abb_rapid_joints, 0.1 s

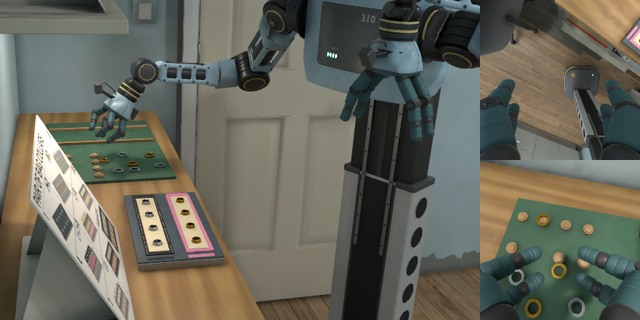R joints -28 37 40 98 51 -58 80, 387 -601 938, 58 -17 -80, -29 -96 0, 38, tips 19 -27 112, 19 27 112, -19 27 111, -19 -27 112. L joints 126 65 -110 108 109 -98 133, 431 289 1210, 0 0 -100, 0 -100 0, 112, tips 19 66 131, 19 -66 131, -19 -66 131, -19 66 131. Torso joints 815. Base. Camera 1326 813 1494, -68 -65 -34, -70 71 5
T_ROB_R: MoveAbsJ [-28.0,36.8,40.1,98.2,51.3,-58.1,79.9], vmax, fine, tool0;
T_ROB_R: g_MoveTo 38.5;
T_ROB_R: Set_thumb [18.6,-27.4,111.7];
T_ROB_R: Set_index [18.6,27.2,111.5];
T_ROB_R: Set_middle [-18.6,27.2,111.5];
T_ROB_R: Set_ring [-18.6,-27.3,111.6];
T_ROB_L: MoveAbsJ [126.4,64.5,-109.8,108.4,108.6,-97.9,132.5], vmax, fine, tool0;
T_ROB_L: g_MoveTo 111.7;
T_ROB_L: Set_thumb [18.6,66.1,131.0];
T_ROB_L: Set_index [18.6,-66.1,131.0];
T_ROB_L: Set_middle [-18.6,-66.1,131.0];
T_ROB_L: Set_ring [-18.6,66.1,131.0];
Set_torso [815.1];
Set_base [0.0,0.0,0.0];

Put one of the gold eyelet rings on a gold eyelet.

T_ROB_R: MoveAbsJ [-27.3,36.3,38.7,96.7,50.7,-56.5,79.3], vmax, fine, tool0;
T_ROB_R: g_MoveTo 38.2;
T_ROB_R: Set_thumb [18.6,-27.8,111.8];
T_ROB_R: Set_index [18.6,27.5,111.6];
T_ROB_R: Set_middle [-18.6,27.8,111.3];
T_ROB_R: Set_ring [-18.6,-27.0,112.1];
T_ROB_L: MoveAbsJ [126.4,64.6,-109.8,108.4,108.6,-97.9,132.5], vmax, fine, tool0;
Set_base [0.0,-0.1,0.0];
